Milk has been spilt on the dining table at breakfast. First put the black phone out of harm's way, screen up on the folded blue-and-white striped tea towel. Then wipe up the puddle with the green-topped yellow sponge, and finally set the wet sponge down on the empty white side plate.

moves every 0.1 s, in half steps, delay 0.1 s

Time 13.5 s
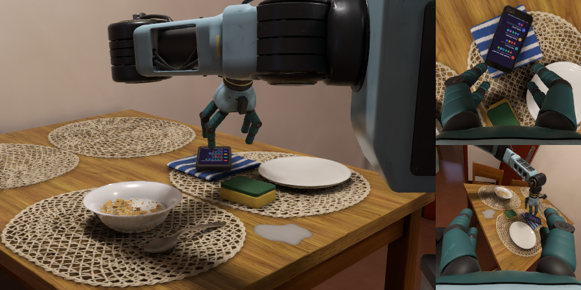C516 R599530517405531493481464591112t519434631i519566631m481566631r481434631e682555466 L505581559485591538591498541070t519546633i519460633m481460633r481540633e469525476

L534504393491454496500
L534508393489454496500
L534516395489454496500
L531526402491456496500t500501500
L524536424492466499500
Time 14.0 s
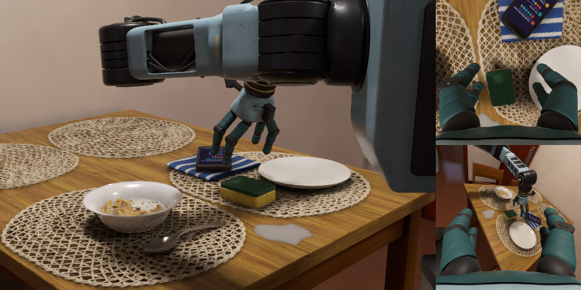C516 R599530517405531493481464591112t519434631i519566631m481566631r481434631e682555466 L512583538478594526574499567091t519554631i519446631m481446631r481553631e467527473

L516540448494478498500
L509530471
L505518487
L502506494
hold
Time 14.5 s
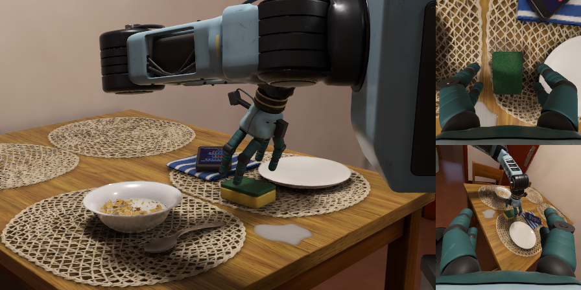C516 R599530518405531493481464591112t519434631i519566631m481566631r481434631e682555466 L514589532476595522567500574092t519554631i519446631m481446631r481553631e467529473

hold
hold
hold
hold
L500500500
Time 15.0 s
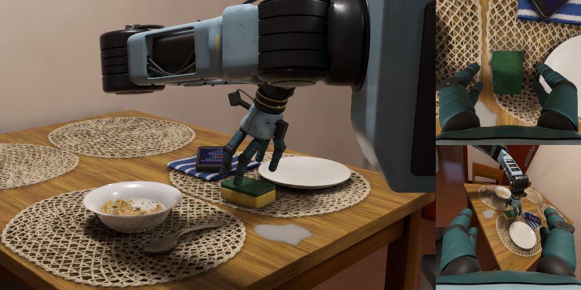C516 R599530517405531493481464591112t519434631i519566631m481566631r481434631e682555466 L514589532476595522567500574092t519554631i519446631m481446631r481553631e467529473

hold
hold
hold
L501510498
L499522497499498502500e506502507
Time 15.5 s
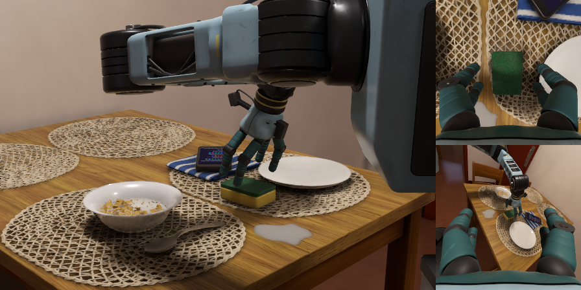C516 R599530517405531493481464591112t519434631i519566631m481566631r481434631e682555466 L514589532476595522568500574092t519554631i519446631m481446631r481553631e467529473

L499532497
L499536497
L499536497
L499534497
L499522497
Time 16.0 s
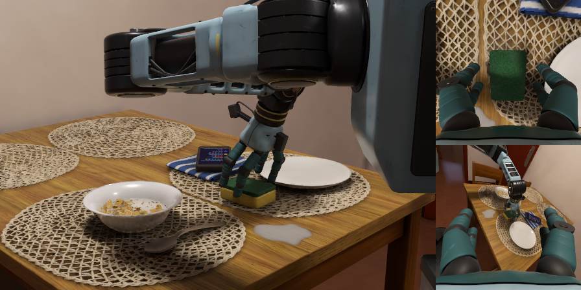C516 R599530518405531493481464591112t519434631i519566631m481566631r481434631e682555466 L514596532475595521567501574092t519554631i519446631m481446631r481553631e468531473

hold
hold
Lt500493500i500506500m500506500r500495500
Lt500487500i500512500m500512500r500489500
Lt500488500i500512500m500512500r500489500
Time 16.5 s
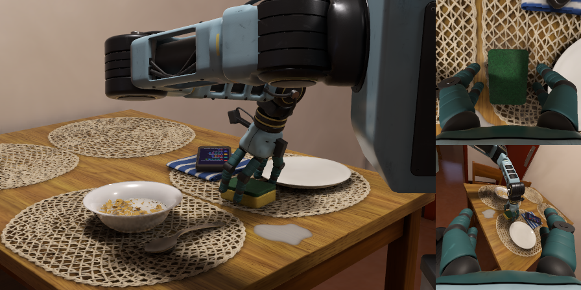C516 R599530517405531493481464591112t519434631i519566631m481566631r481434631e682555466 L514598532475595521567501574086t519551631i519448631m481449631r481551631e468531473

Lt500488500i500512500m500512500r500489500
Lt500489500i500512500m500512500r500489500
Lt500495500i500505500m500505500r500490500
Lt500495500i500505500m500505500r500496500
Li500505500m500505500r500495500
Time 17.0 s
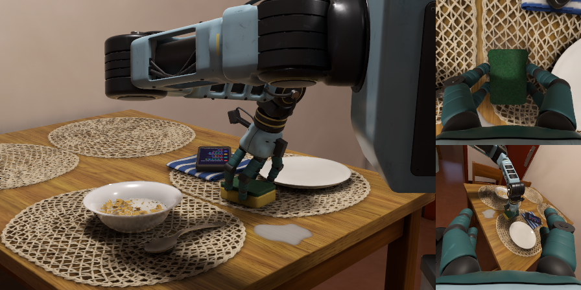C516 R599530517405531493481464591112t519434631i519566631m481566631r481434631e682555466 L514598532475595521567501574057t519536631i519463631m481462631r481537632e468531473

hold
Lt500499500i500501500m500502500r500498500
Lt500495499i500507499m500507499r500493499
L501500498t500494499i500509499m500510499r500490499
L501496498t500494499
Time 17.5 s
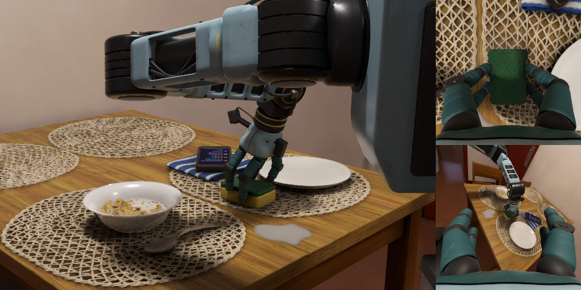C516 R599530517405531493481464591112t519434631i519566631m481566631r481434631e682555466 L514598532475595521567501574048t519531631i519467631m481465631r481535631e468531473

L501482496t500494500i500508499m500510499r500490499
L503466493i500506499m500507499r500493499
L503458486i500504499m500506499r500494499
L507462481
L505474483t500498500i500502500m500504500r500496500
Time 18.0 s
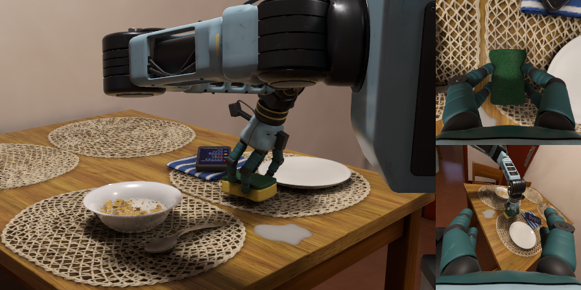C516 R599530517405531493481464591112t519434631i519566631m481566631r481434631e682555466 L514592530475595521567500574041t519528631i519470631m481468631r481532631e467530473

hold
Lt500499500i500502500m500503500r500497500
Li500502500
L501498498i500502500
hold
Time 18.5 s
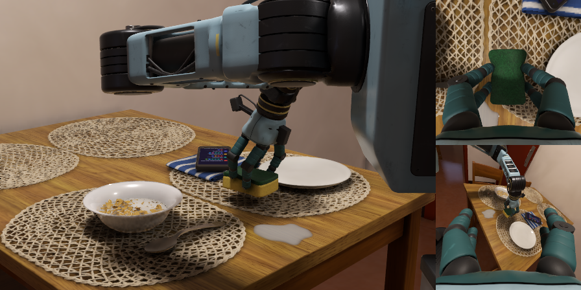C516 R599530518405531493481464591112t519434631i519566631m481566631r481434631e682555466 L515591529475595521567501574043t519529631i519469631m481467631r481533632e467529472

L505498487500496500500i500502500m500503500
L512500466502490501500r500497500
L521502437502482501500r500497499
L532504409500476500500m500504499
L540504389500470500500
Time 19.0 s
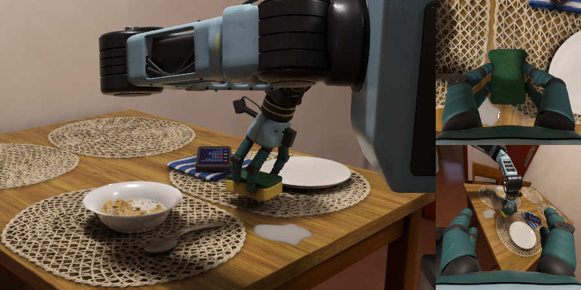C516 R599530518405531493481464591112t519434631i519566631m481566631r481434631e682555466 L517591523474594521562500578044t519529631i519469631m481466632r481533632e467530472

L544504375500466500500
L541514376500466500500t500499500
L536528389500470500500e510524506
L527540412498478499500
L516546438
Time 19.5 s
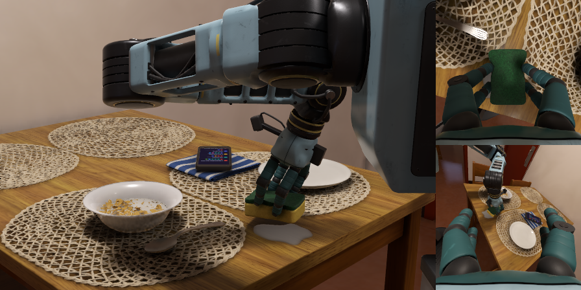C516 R599530517405531493481464591112t519434631i519566631m481566631r481434631e682555466 L525595499470594515543499590044t519529631i519469631m481466631r481534631e468535472

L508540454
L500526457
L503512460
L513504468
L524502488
